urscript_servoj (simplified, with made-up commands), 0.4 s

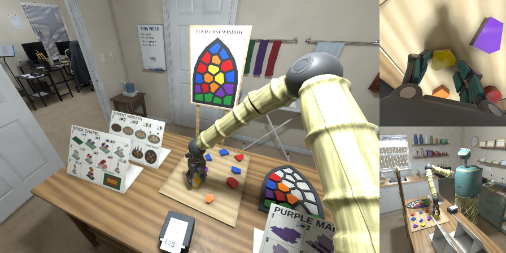R joints 117 12 34 105 -67 -39 46, 691 -37 918, 0 0 -100, 37 -93 0, 64. Torso joints 759. Base. Head 0 33. Camera 139 -1 1627, 83 0 -55, 0 -100 0
servoj([2.0447, 0.2175, 0.5902, 1.8363, -1.1610, -0.6790, 0.7955])
rq_move(108)
set_torso([0.759])
set_base([0.000, 0.000, 0.0000])
set_head([-0.0031, 0.5840])

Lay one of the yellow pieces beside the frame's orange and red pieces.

servoj([2.0416, 0.2166, 0.5881, 1.8346, -1.1631, -0.6752, 0.7948])
set_base([0.000, 0.000, 0.0002])
set_head([-0.0007, 0.5845])
